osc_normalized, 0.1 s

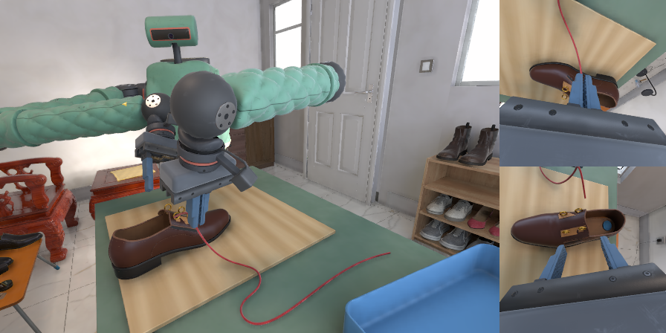R 765 79 127, 63 10 -77, 62 -66 42, 60. L 902 173 119, -23 -20 -95, 64 -77 1, 3. Base. Camera 1296 260 344, -95 3 -32, 5 100 -5

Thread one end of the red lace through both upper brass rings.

[0.000, 0.000, 0.000, 0.000, 0.000, 0.000, -0.09, -0.011, 0.002, -0.011, 0.000, 0.000, 0.000, 0.89, 0.000, 0.000, 0.000]
